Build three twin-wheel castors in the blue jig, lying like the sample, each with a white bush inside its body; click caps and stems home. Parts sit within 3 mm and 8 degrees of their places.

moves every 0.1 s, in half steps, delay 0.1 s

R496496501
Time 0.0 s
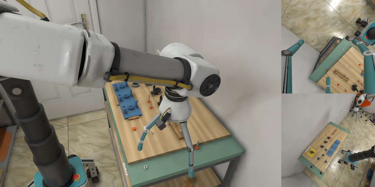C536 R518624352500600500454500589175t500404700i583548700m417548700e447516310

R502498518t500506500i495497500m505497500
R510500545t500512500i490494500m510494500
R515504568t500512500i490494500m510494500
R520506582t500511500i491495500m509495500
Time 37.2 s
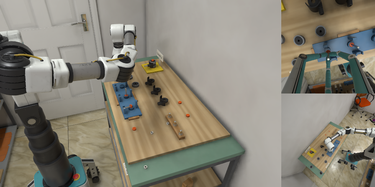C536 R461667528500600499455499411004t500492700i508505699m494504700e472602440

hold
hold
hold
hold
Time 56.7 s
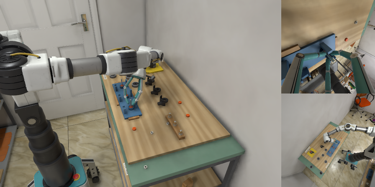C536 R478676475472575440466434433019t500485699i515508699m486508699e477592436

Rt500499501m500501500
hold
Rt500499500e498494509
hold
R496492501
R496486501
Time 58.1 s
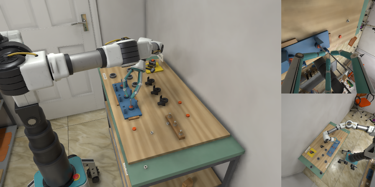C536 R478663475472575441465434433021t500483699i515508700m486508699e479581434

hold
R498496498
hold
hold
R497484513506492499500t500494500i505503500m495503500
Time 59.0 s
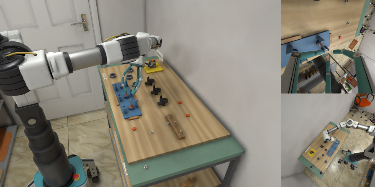C536 R479658479477580444471439426044t500471699i524514700m476514700e479576434

R496488556532468497500
R496490556534468498500
R496496554533468499500
R496498554534468498500
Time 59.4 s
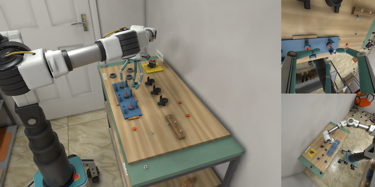C536 R479657489487590457486456411062t500463699i532519700m468518699e480572433

R498500554534468497500
R498502554534468498500
R497506552533468499500
R498512554533468499500
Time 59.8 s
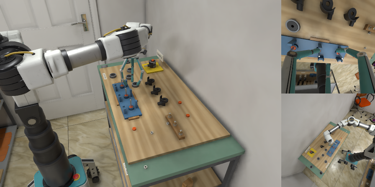C536 R480657500495597475505475403062t500463699i532519700m468518699e481570431

R499516551532468497500
R498524546530472497500
R498528537524478499500
R498524521514486499500
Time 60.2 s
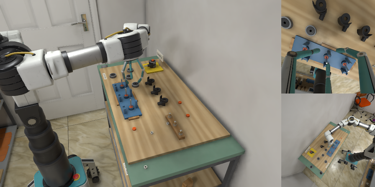C536 R480661510500600493524494403062t500463699i532519700m468518699e483571427

R498512511
hold
R496498501
hold
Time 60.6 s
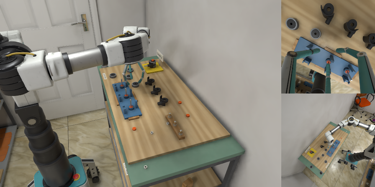C536 R480664514500600500530500404062t500463699i532519700m468518699e483574426

hold
B501504499
B502511498
B503519497
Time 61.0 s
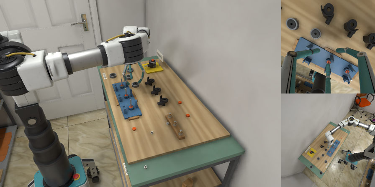C536 R480664514500600500529500404062t500463699i532519700m468518699e483574427

B504527495
B506534494
B508541493
B509547492
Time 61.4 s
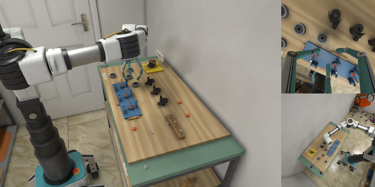C536 R477664524500600500528500404062t500463699i532519700m468518699e479574437

B510553490
B510557489
B511561489
B512565488
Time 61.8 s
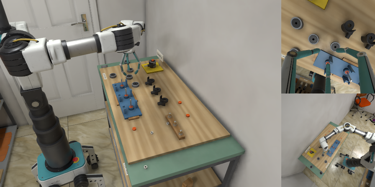C536 R473664544500600500525500403062t500463699i532519700m468518699e473574455

B513568488
B513570487
B513571487
B513572487
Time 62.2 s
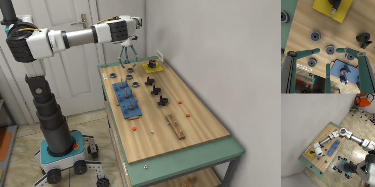C536 R469664568500600500521500402062t500463699i532519700m468518699e466574479

B513571488
B513569488
B512566488
B512562488
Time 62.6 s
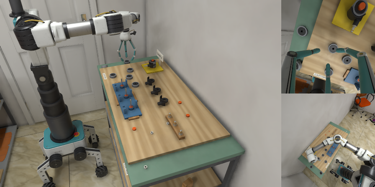C536 R466664594500600499518499402062t500463699i532519700m468518699e459574504

B511558489
B510554491
B508549492
B507542492
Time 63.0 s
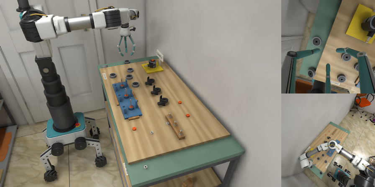C536 R464664615500600499515499401062t500463699i532519700m468518699e454574525

B506535493
B505528495
B504520497
B503513498
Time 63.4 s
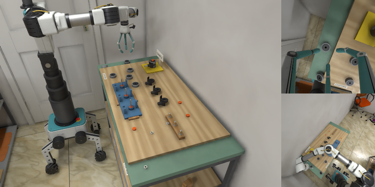C536 R463664627500600499513499401062t500463699i532519700m468518699e451574539

hold
hold
hold
hold
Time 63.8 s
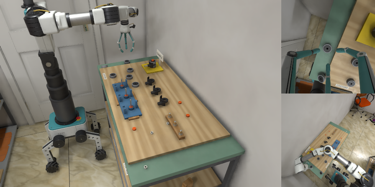C536 R463664629500600499513499401062t500463699i532519700m468518699e451574541

hold
hold
R495512503
R493530506
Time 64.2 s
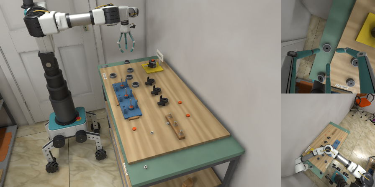C536 R463664628500600500513500401062t500463699i532519700m468518699e451574542

R492550508
R492560510500498500500
R493558508
R495548505
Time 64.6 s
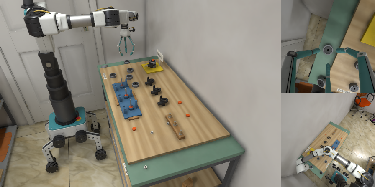C536 R462673630500600499513499401062t500463699i532519700m468518699e451578544

R497526503
R496510501
hold
hold
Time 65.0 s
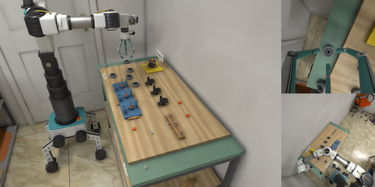C536 R462678630500600500514500401062t500463699i532519700m468518699e450582545

hold
R500502498502500500500
R499508496
R499518496
R500528498
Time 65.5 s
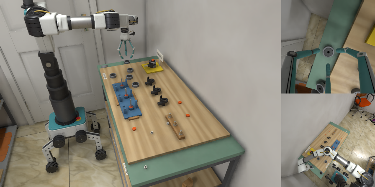C536 R462679629500600500514500401062t500463699i532519700m468518699e450582544

R498534500
R498536500
R496536501
R498534502
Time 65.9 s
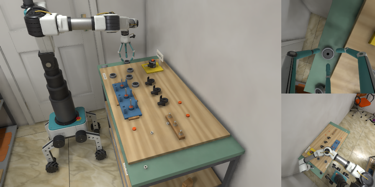C536 R462684629500600500513500401062t500463699i532519700m468518699e450585544

R498524502
hold
R498500500
hold
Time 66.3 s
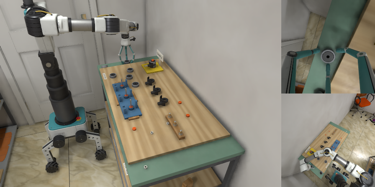C536 R462689629500600500513500401062t500463699i532519700m468518699e450588545

hold
Rt500502500i498498500m503499500
Rt500505500i496497500m504498500
Ri496498500m504498500
Rt500505500i495498500m504497500
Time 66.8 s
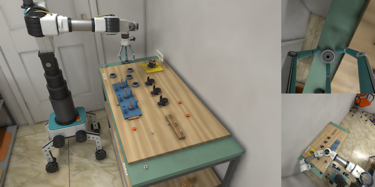C536 R462689629500600500514501401057t500465699i530517700m470517700e450588545

Rt500505500i495498500m504497500
Rt500505500i495497500m504498500
Rt500500501i496497500m505498500
Rt500503499i495497499m505497499
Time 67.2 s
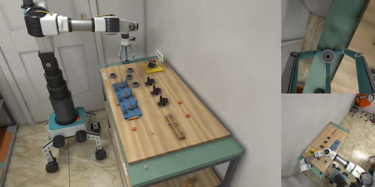C536 R462689629500600501514501401047t500471700i525515700m474515700e450588545

Rt500511497i487493496m513492496
Rt500517495i480489493m520488493
Rt500517496i479488493m521488493
Rt500516496
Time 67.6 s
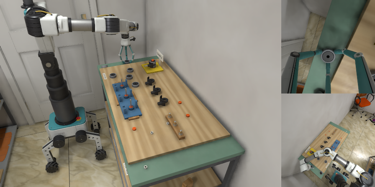C536 R462689629500600500514501401043t500472699i524514699m475514699e450588545

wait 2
R498476500
R497452495
R497424478500504500500
R496412454500508500500
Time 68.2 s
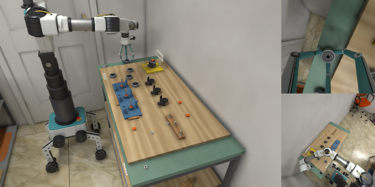C536 R462686629500600501514501401043t500472699i524514699m475514699e450586544

R498408425500514500500
R497416402498518500500
R495430386498520500500
R495442378498522500500e502456381
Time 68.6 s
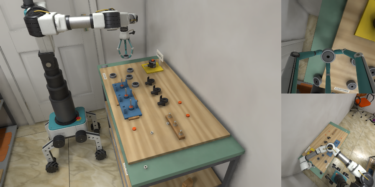C536 R462671618501600501506501400043t500472699i524514699m475514699e453576531

R496452372498522500500e495462374
R496458370498522502500e486468374
R496466370498524502500
R495472368498524502500
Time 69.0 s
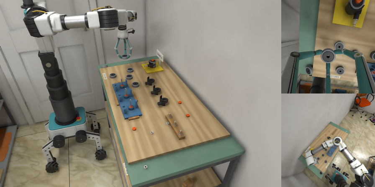C536 R462662595501600501493501400043t500472699i524514699m475514699e452569508

R495478368498524500500
R495482366498524500500
R497486366498524500500
R497488366498524500500
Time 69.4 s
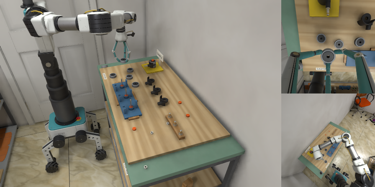C536 R461658571501600501478501402043t500472699i524514699m475514699e446567485

R495494366498522500500e430504380
R495500366498522500500e423508384
R497510374498522500500e421514395
R495518384498520502500e424522408
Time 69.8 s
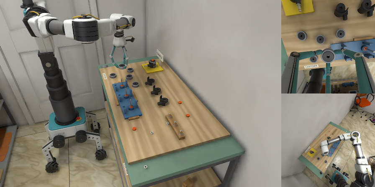C536 R461657546501600501464501407043t500472699i524514699m475514699e434568463

R495528415498516502500
R497534448498510500500
R499524478
hold
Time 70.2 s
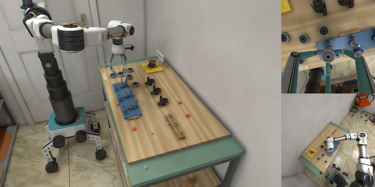C536 R461662529500600501455501411043t500472699i524514699m475514699e424571450

hold
R496498501
hold
hold
R497500503
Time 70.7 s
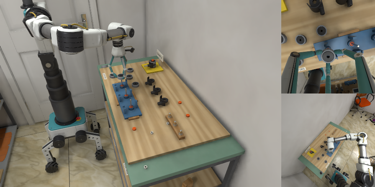C536 R461663528500600500454500411043t500472699i524514699m475514699e423572450

R497502503
R498506502
R498508500t500515496i480487493m521487493
R498510500
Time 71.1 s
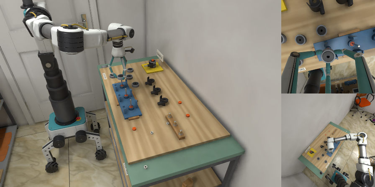C536 R461664528500600500454500411043t500472699i524514699m475514699e423572450

R498510500
R498510500
R498510502
R497510503
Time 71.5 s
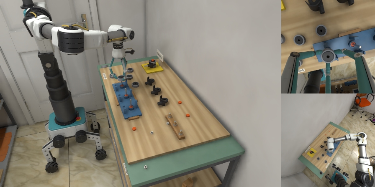C536 R461667528500600500454500411043t500472699i524514699m475514699e424573450

R497510503
R496510501
R498510500
R498510500
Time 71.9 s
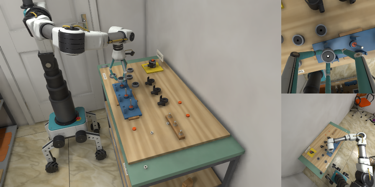C536 R461669528500600500454500411043t500472699i524514699m475514699e424573451

R498510500
R498512500
R498512500
R498512502
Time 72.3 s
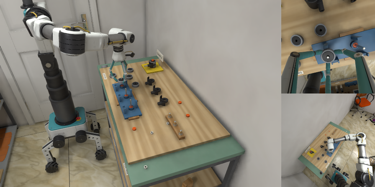C536 R461671528500600500454500411043t500472699i524514699m475514699e424574451

R497510503
R497510503
R496510501
R498510500
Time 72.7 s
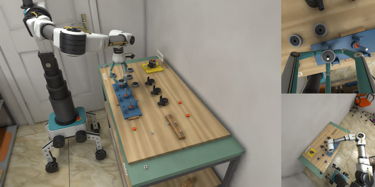C536 R461674528500600500454500411043t500472699i524514699m475514699e425575451

R498510500
R498510502
R497510503
R497510503
